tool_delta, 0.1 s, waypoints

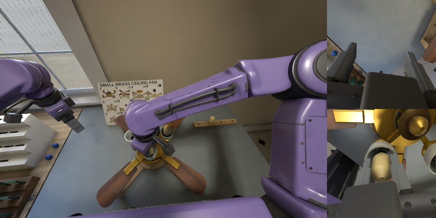R -55 422 168, -1 100 0, 46 0 89, 31. L -359 363 252, 0 100 0, 78 0 -63, 81. Base. Camera 673, 0 75 67, 100 0 0

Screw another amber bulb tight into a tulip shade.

R500500500500500616493 L501500500501500500500 B500500500
